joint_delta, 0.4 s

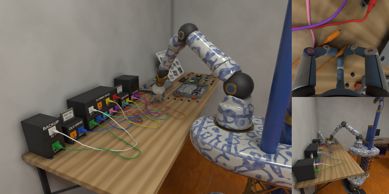R joints 26 48 -7 93 14 16 52, 572 -314 5, 34 -24 -91, -11 -97 21, 17, tips 0 -16 133, 15 8 132, -15 9 133. Torso joints 495. Base. Camera 42 841 494, 43 -83 -34, -89 -45 -4

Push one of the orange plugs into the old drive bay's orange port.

R500502500498500500500489t500504499i495497500m506497499 B500500500
